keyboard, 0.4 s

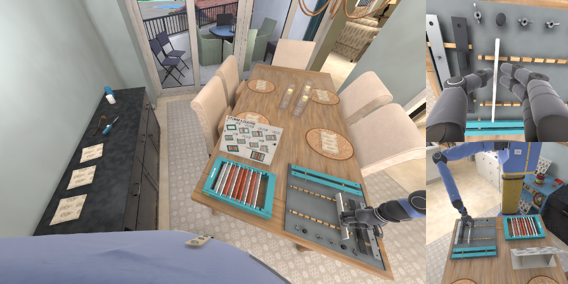R 741 895 180, -5 100 2, -93 -5 36, 13, tips 0 -18 177, 15 17 178, -15 17 178. Base. Camera 976, -1 76 65, 100 1 0

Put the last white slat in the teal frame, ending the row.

> a1 f14 w1 l1
